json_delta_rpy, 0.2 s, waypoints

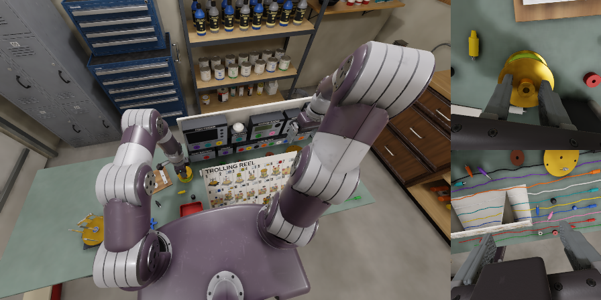R 347 -403 353, 0 0 -100, 0 -100 0, 94. L 447 117 64, 1 0 -100, 100 5 1, 38. Base. Camera 11 -17 895, 53 -12 -84, -22 -98 0

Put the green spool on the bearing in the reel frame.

{"right": {"position": {"x": -0.3, "y": 0.0, "z": 0.1}, "rotation": {"roll": 0.0, "pitch": -0.1, "yaw": 0.0}}, "left": {"position": {"x": 0.0, "y": 0.0, "z": 2.0}, "rotation": {"roll": 0.4, "pitch": 0.1, "yaw": -0.5}, "grip": 0.00}, "base": {"forward": -0.2, "left": 0.1, "turn_left": 0.0}}
